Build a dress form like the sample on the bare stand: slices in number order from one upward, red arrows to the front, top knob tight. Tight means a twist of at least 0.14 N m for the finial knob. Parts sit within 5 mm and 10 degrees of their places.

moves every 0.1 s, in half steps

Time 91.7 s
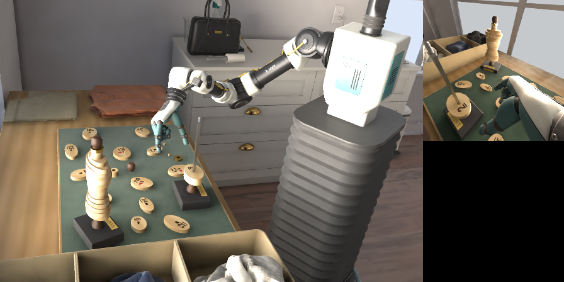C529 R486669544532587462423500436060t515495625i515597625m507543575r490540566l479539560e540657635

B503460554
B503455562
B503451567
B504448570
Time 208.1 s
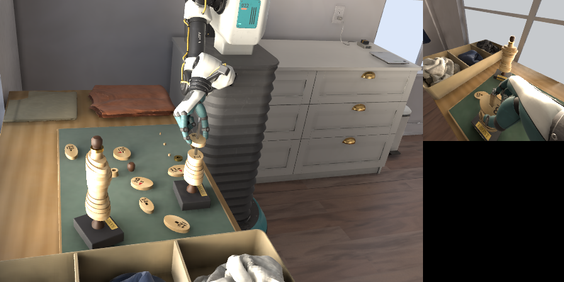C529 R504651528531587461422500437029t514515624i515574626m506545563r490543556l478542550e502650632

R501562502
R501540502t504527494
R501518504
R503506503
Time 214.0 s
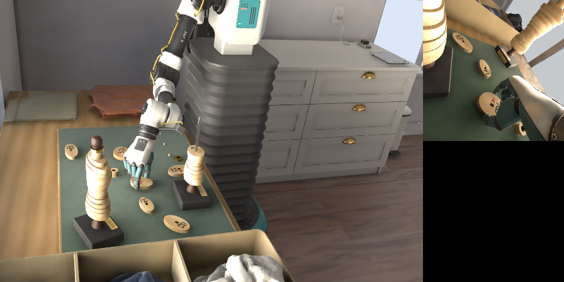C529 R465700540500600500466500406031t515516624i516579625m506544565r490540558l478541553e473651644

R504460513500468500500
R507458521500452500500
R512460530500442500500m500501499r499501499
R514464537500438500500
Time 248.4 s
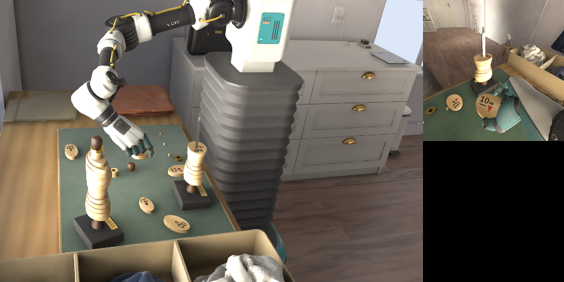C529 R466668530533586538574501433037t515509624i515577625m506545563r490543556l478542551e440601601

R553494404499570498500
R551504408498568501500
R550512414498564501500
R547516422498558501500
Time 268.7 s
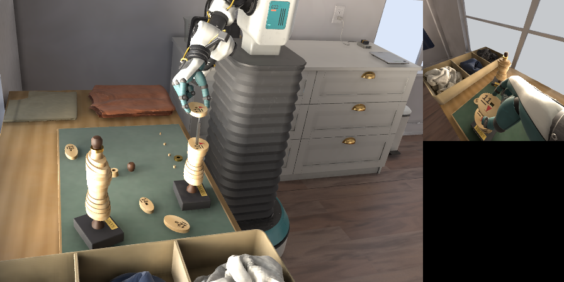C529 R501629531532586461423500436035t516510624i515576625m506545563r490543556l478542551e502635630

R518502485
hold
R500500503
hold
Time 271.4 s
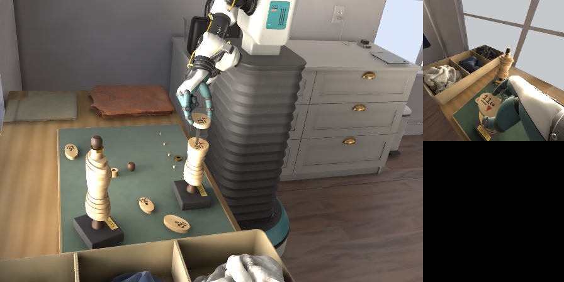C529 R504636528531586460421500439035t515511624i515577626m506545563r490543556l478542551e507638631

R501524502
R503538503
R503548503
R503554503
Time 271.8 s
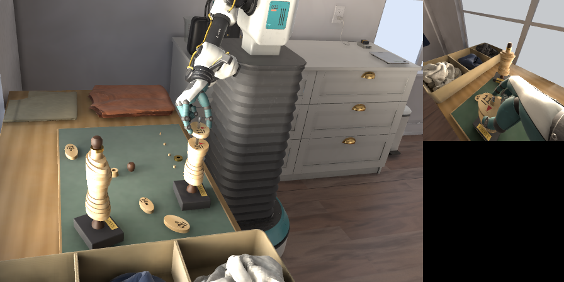C529 R504644528531587460421500439035t515511624i515577626m506545563r490543556l478542551e507640634

R503552503t501526496i503472493
R503538503
R501524504
R501510504
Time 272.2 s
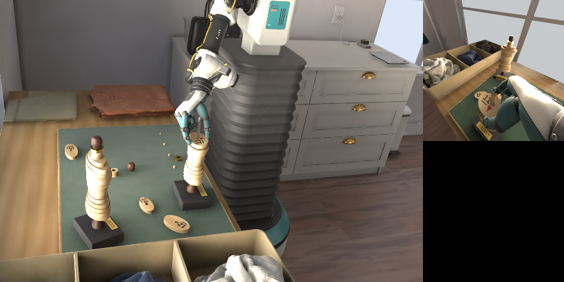C529 R504651528531586460421500439035t515511624i514577625m506545563r490543556l478542551e507643637

R503506503
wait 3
Rt501513499i502486498
Rt500499500i500499500
Rt500498500i500502500
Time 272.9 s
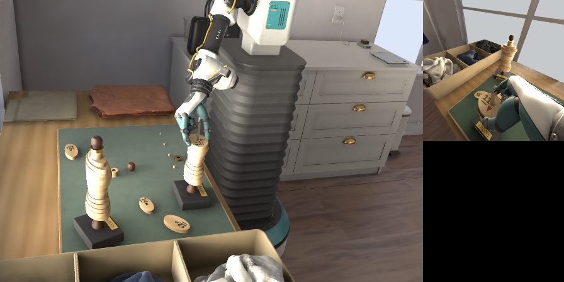C529 R504653528531586460421500439037t514509624i514578626m506545563r490543556l478542551e507643637

Rt500496500i500504500
Rt500491500i500512500m500499503r500499502l500499501
R499492506t501487500i501519499m500499506r500497504l501497503
R489472525t501492500i501513500r500499505l500499504
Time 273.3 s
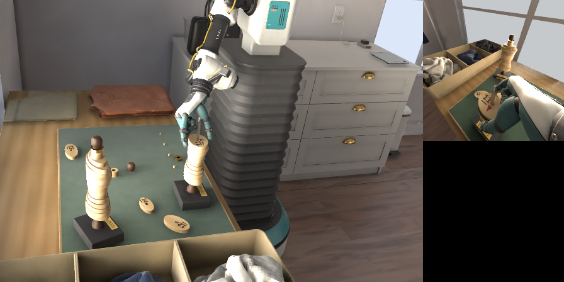C529 R504652528531586460421500439055t515499624i514593625m506544567r490541558l478540553e507643637

R481448547500502500500t501498500i501505500m500500506r500499503l501498504
R490420566500504500500m500500506r499501504l501499506
R509406570501504502500r500500504l501499504
R531394560l500500503
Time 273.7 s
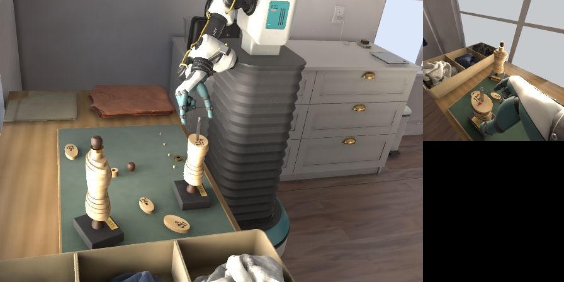C529 R503640539530586460420500441055t515499624i515595626m506543573r490541563l479539558e499643641

R550392544m500500501r500500502
R572400521500498500500l500500501
R582416502500496500500r500499501
R577436496r500499501
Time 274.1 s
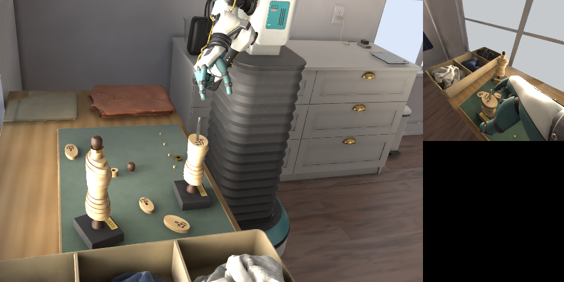C529 R517620543530587460420500440055t515499624i515595626m506543574r490541565l478539559e513640631

R557452500500496500500
R529472504
R508484504
hold
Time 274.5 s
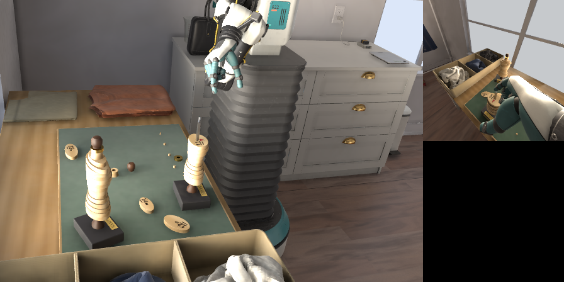C529 R522616543530587460421500439055t515499624i515595626m506543574r490540566l478539560e523638626

hold
hold
R505496503
hold
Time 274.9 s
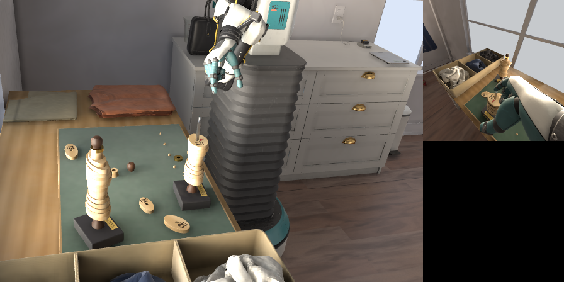C529 R522616543530587460421500439055t515499624i515595626m506543574r490540566l478539560e524638626

B502500500
B507499500
B512498500
B517497500
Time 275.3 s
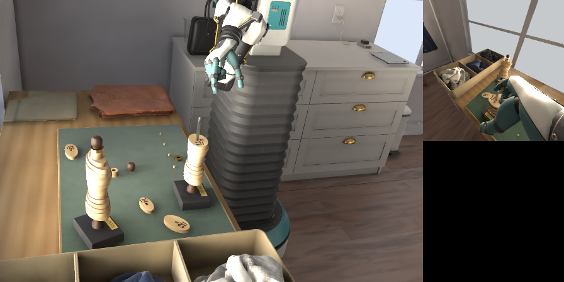C529 R523615541530586460421499439055t515499624i515595626m506543574r490540566l478539560e524638624

B522496500
B527495500
B531494500
B535494500
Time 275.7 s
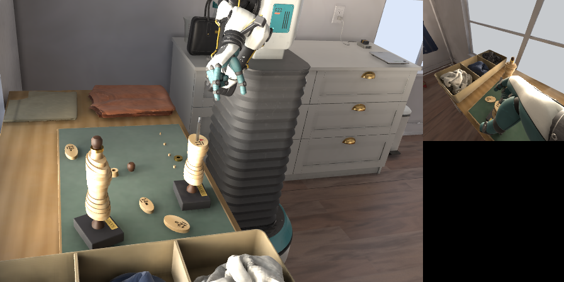C529 R524615528530587460421500439055t515499624i515595626m506543574r490540566l478539560e525638613

B538493500
B541493500
B544492500
B547492500
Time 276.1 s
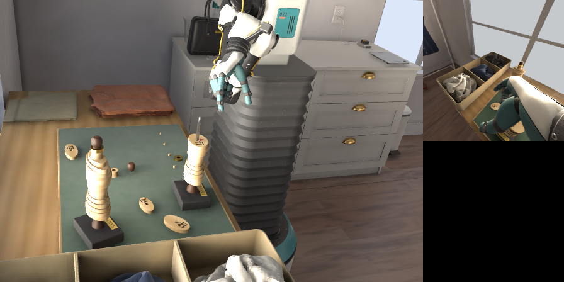C529 R526615511530587460421500439055t515499624i515595626m506543574r490540566l478539560e527638596

B549491500
B552491501
B552491501
B552491500
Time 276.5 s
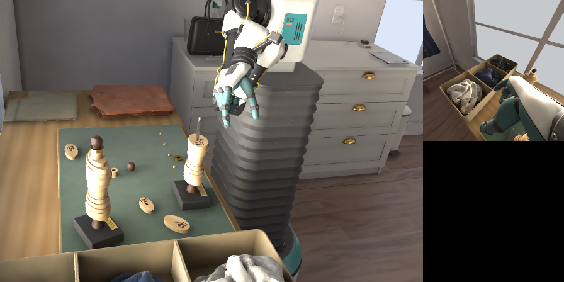C529 R529616489530587460421500439055t515499624i515595626m506543574r490540566l478539560e530638575

B553490500
B552490500
B552491500
B551491500
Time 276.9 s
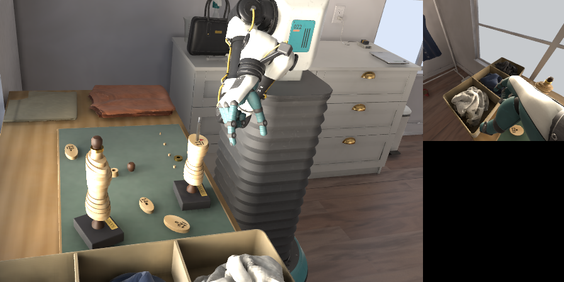C529 R530616470531587460421500439055t515499624i515595626m506543574r490540566l478539560e532638553

B549492500
B546492500
B543492500
B541492501
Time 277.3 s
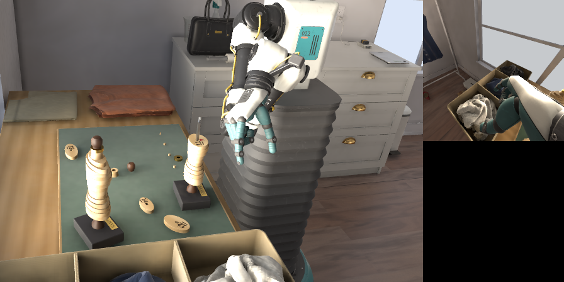C529 R533616448530587460421500439055t515499624i515595626m506543574r490540566l478539560e534638534

B537493500
B533495500
B529495500
B525496500
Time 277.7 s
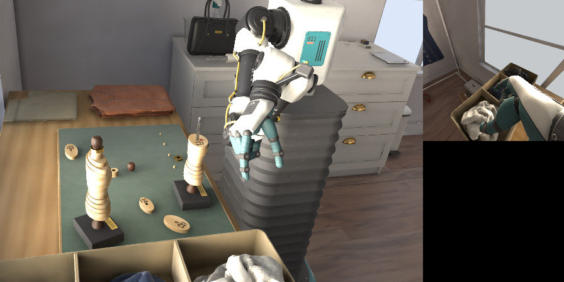C529 R535616434530587460421500438055t515499624i515595626m506543574r490540566l478539560e536638519

B520496500
B515497500
B510498500
hold
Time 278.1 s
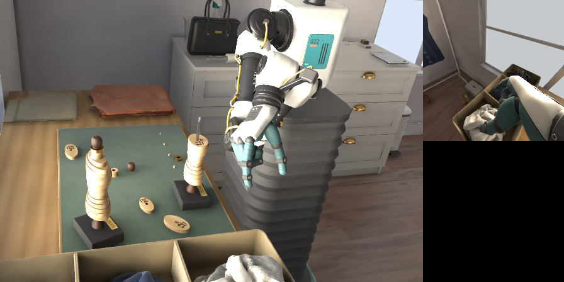C529 R535616428531587460421500439055t515499624i515595626m506543574r490540566l478539560e536638512

hold
hold
hold
hold
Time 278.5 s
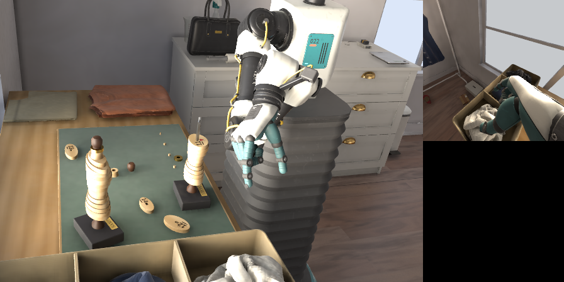C529 R535615429530587460421500439055t515499624i515595626m506543574r490540566l478539560e537638512

hold
E488501
E462503
E432505
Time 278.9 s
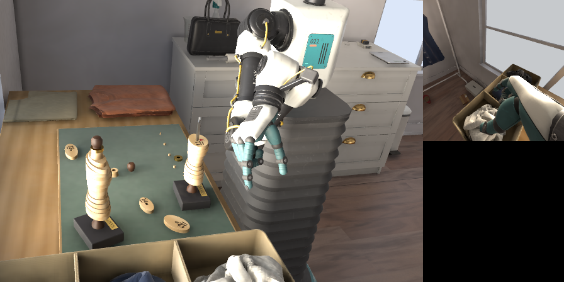C529 R535616429531587460421500439055t515499624i515595626m506543574r490540566l478539560e537638512

E411507
R502496504 E413507
E437505
hold
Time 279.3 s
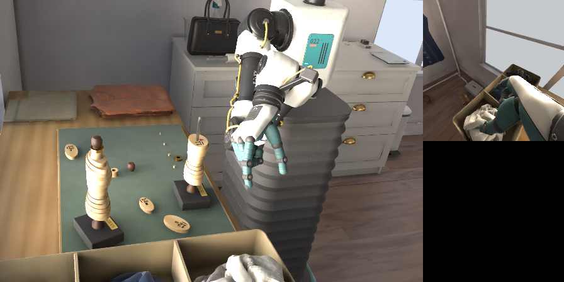C529 R535616429531587460421500439055t515499624i515595626m506543574r490540566l478539560e537638512

hold
hold
hold
hold
hold
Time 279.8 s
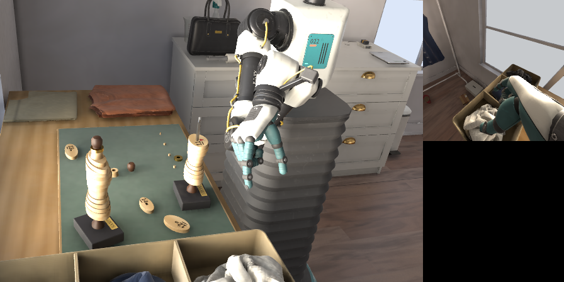C529 R535616429530587460421500439055t515499624i515595626m506543574r490540566l478539560e537638512

R494490508502490501500
R488480512502476501500
R491456500503458504500
R502434486504446506500
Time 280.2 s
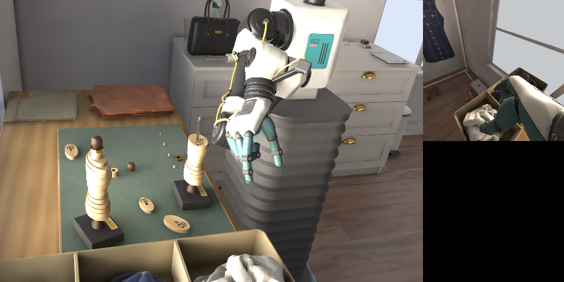C529 R534613430535587466431500428055t515499624i515595626m506543574r490540566l478539560e528635511

R514420471506438507500
R518418467504436506500
R519416469503436508500
R517420477501436507500
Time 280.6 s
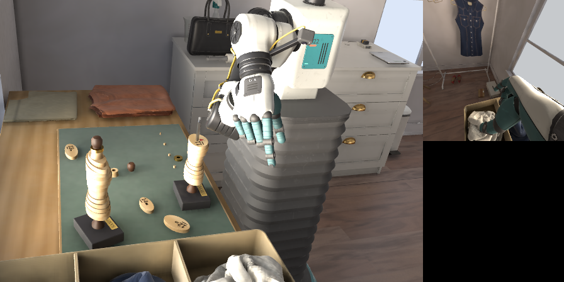C529 R537596423541591489472500404055t515499624i515595626m506543574r490540566l478539560e522619501

R508456511501438507500
R497498543498438508500
R488536563498438508500
R484554566497438507500
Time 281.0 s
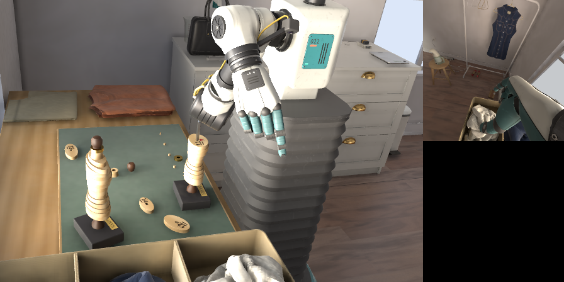C529 R536597431537593505514500401055t515499624i515595626m506543574r490540566l478539560e512614502

R485566564497438507500
R487570565497436507500
R489570566497436507500
R488574567497436507500
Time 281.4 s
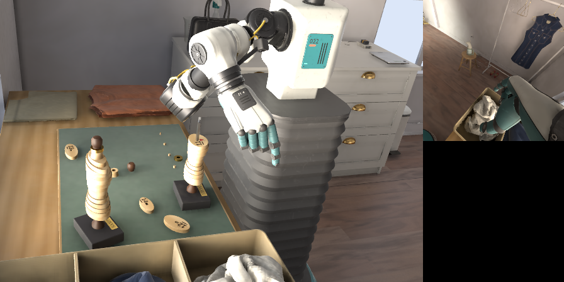C529 R533610444527595517554500416055t515499624i515595626m506543574r490540566l478539560e493615515

R485576568494438508500
R484580570493438506500
R482582571493438506500
R482582571493438506500
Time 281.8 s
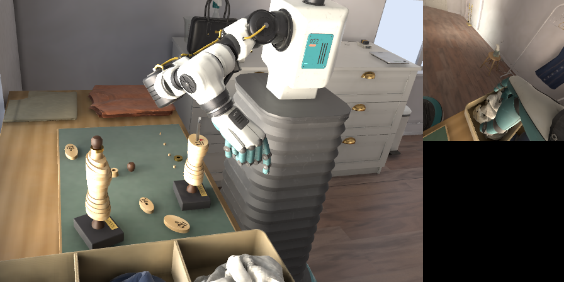C529 R529626457514597521584500445055t515499624i515595626m506543574r490540566l478539560e481612527

R481586573491436505500
R480588575489436504500
R476590575490438502500
R473592576488438501500
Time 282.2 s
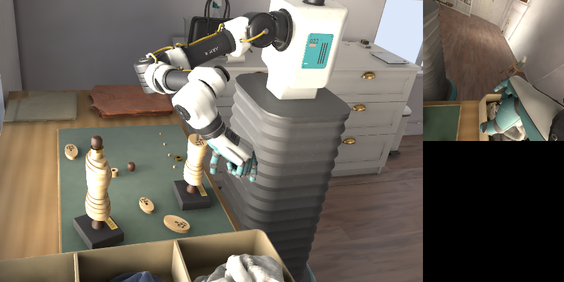C529 R525645472503598518599500485055t515499624i515595626m506543574r490540566l478539560e473608536

R469594574488440501500
R465596574487440498500
R459598571487442498500
R453598566488444497500
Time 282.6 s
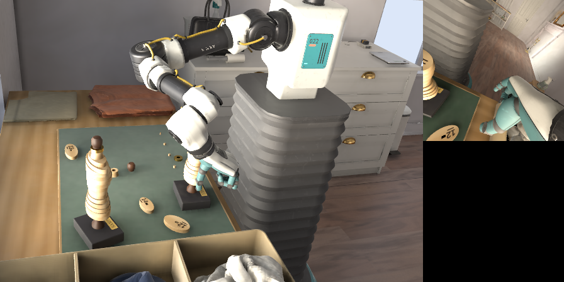C529 R518664486498600510597500525055t515499624i515595626m506543574r490540566l478539560e468603543

R444598553490446498500
R431594538491448496500
R423588518491454496500
R418580505491458496500
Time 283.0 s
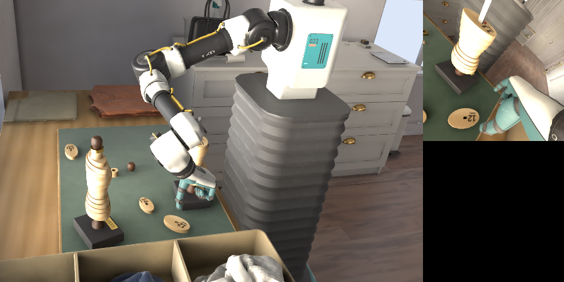C529 R504683492499600502584500555055t515499624i515595626m506543574r490540566l478539560e469611548

R435566498493470497500
R457550497496482498500
R480530499498492499500
R494510499
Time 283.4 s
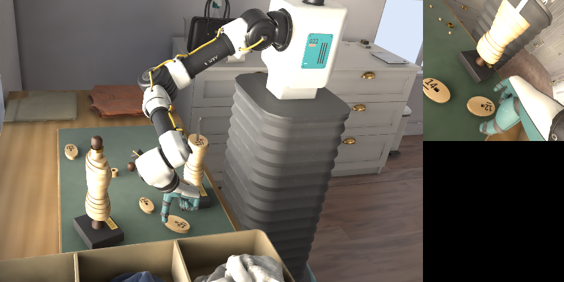C529 R496692492501600500577499564055t515499624i515595626m506543574r490540566l478539560e475622549

R501498498499498502500
hold
hold
R502496501
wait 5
R503498499
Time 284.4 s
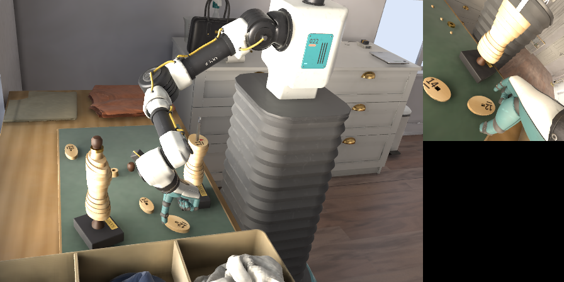C529 R496692492500600500576500565055t515499624i515595626m506543574r490540566l478539560e475622549

hold
hold
hold
R499506506t500505500i500496500
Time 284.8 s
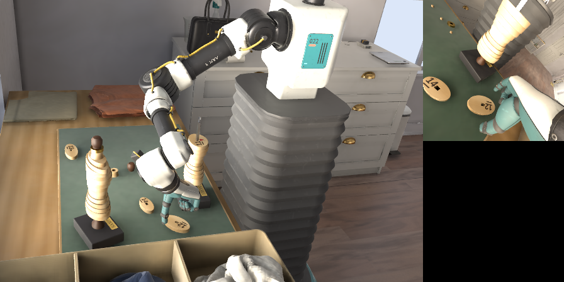C529 R496692492500600500576500565055t515499624i515595626m506543574r490540566l478539560e475623549

R498518510
R497528512t500505500i500496500
R498530508t500505500i500496500
R502526505t500505500i500496500
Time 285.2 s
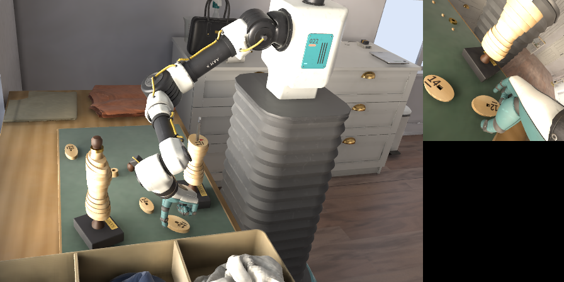C529 R495698493500600500576500565046t515506624i515589626m506543574r490540566l478539560e477626550

R502522501t500505500i500496500
R502512501t500505500i500496500
R502506501t500504500i500496500
Rt500504500i500496500
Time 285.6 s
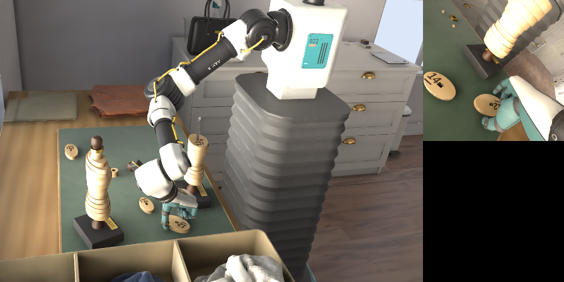C529 R495701493500600500576500565038t515511624i515584626m506543574r490540566l478539560e479629550

Rt500504500i500496500
Ri500495500
Rt500503500i500496500
Rt500503500i500495500
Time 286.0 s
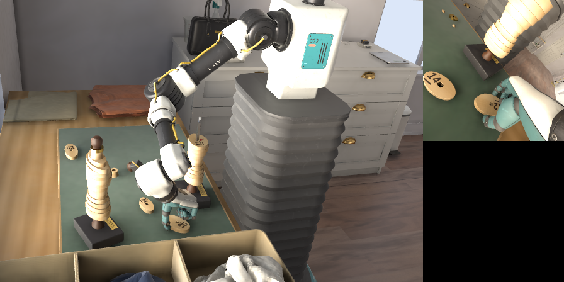C529 R495701493500600500576500565031t515515624i515578626m506543574r490540566l478539560e480629550

Rt500504500i500495500
Rt500504500i500495500
Rt500503500
Rt501509499i501490499m500500498r500500498l501500498
Rt501516498i502484497m500500497r500500497
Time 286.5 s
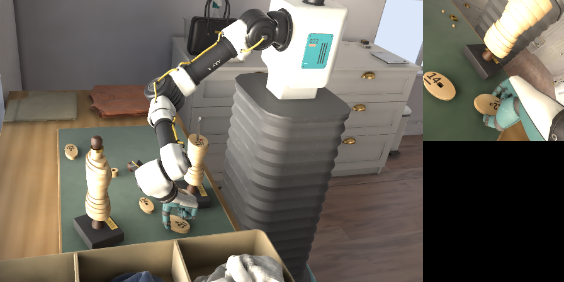C529 R495701493500600500576500565029t515516625i515576626m506543574r490540565l479539559e480629550

Rt501517497i502483496m500500497l501500497
Rt501519497i502481496m500500497r500500497
Ri501482496m500500497r500500497l501500497
Rt501519496m500500497
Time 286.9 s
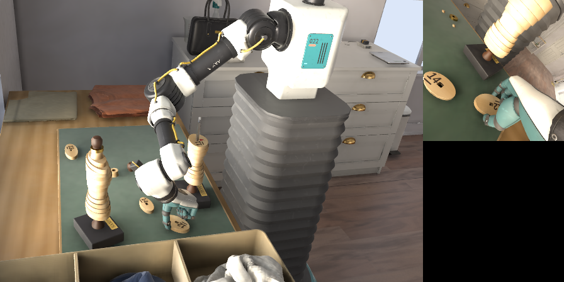C529 R495701493500600500576500565028t515517625i515575625m506544569r490540561l479539556e480629550

Rm500500497r500500497l500501498
Rm500500497l500500498
hold
R502488501m500500497r500501498l500501498
R503474499
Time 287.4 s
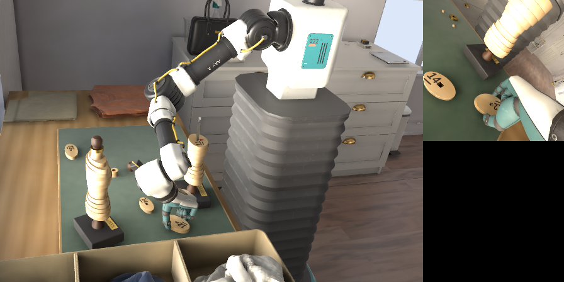C529 R495701493500600500576500565028t515517624i514575625m507544565r490540558l479539553e479629550

R503450495500496500500
R502426490500490500500t500519497m500501499r499501499l500501499
R501404480500488500500
R500390471500490500500
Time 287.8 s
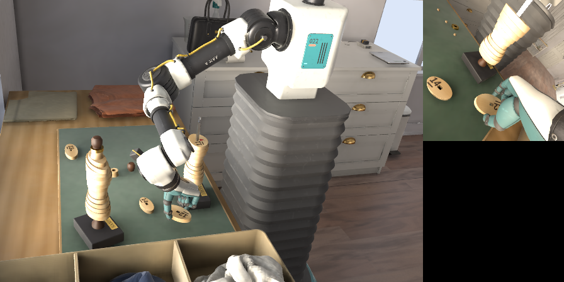C529 R495688491500600500573500569028t515517624i514575625m506544563r490542557l478541552e474620548

R496384458500498500500m500501499r500501499l500501499
R489388448500506500500
R485392442500516500500
R486392440500526500500
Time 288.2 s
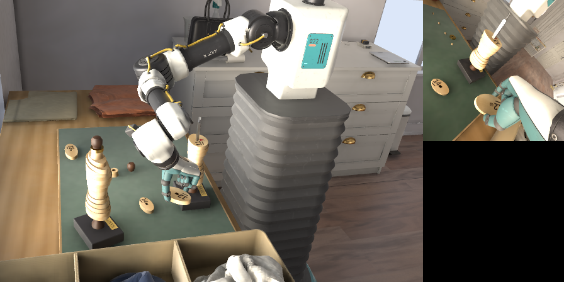C529 R493667482500600500575500566028t515517624i514575625m506545562r490542556l478542551e472610541

R492390443502536501500
R498386448502546501500
R504390455500552500500
R505398461500556500500
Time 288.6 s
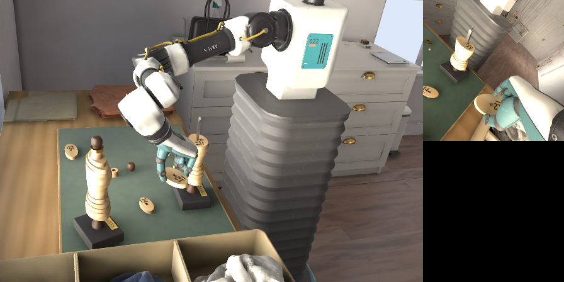C529 R491648472500600500588500547028t515517624i514575625m506545562r490542556l478542551e471602536

R504414469500548500500
R504434478500530500500
R502460486498514499500
R503482493
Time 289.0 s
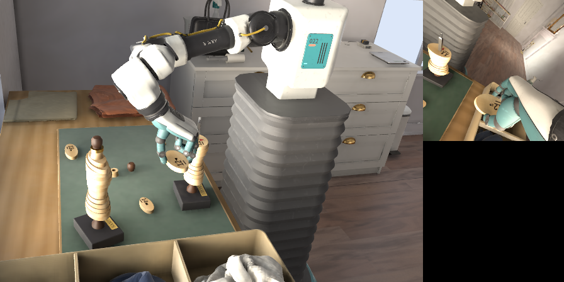C529 R492633466500600500598500521028t515517624i514575625m506545562r490542556l478542551e470597535

hold
hold
hold
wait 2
B498500500
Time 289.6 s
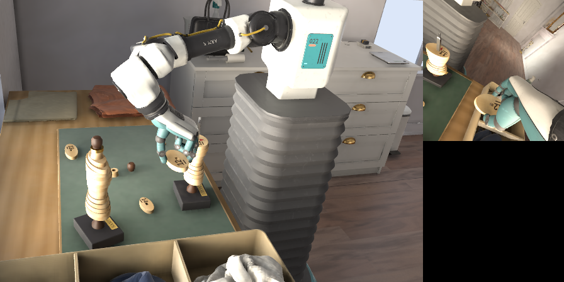C529 R492632465500600500598500520028t515517624i514575625m506545562r490542556l478542551e470597535

B492501500
B484501500
B475502500
R499492511 B466503500
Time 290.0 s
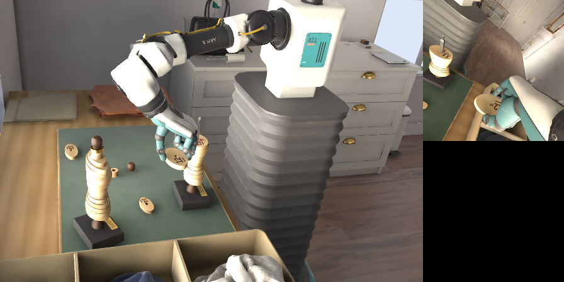C529 R491632468500600500598500520028t515517624i514575625m506545562r490542556l478542551e468596541

B458504500
B450504500
B444504499
B439505499
